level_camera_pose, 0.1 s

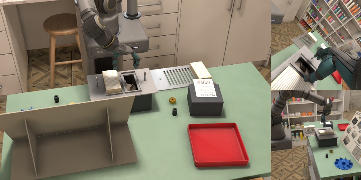R -43 803 1117, 0 100 0, 98 0 20, 64, tips 13 1 105, 20 78 105, 5 78 105. Base. Camera 1748, 0 64 77, 100 0 0
R489701529500600500598500520064t500500500i500500500m500500500 B500500500

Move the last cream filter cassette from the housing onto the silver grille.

R477703523500600500598500520064t500499500
